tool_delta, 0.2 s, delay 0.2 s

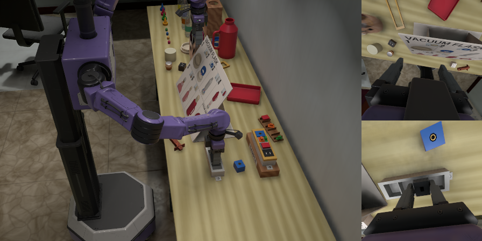R 142 1140 1045, 1 100 0, 13 -1 -99, 41. L 75 869 1566, 0 100 0, 12 0 -99, 94. Base. Camera 1185, 0 67 75, 100 0 0

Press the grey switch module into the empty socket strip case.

R501501480500500500499 L500500500 B500500500
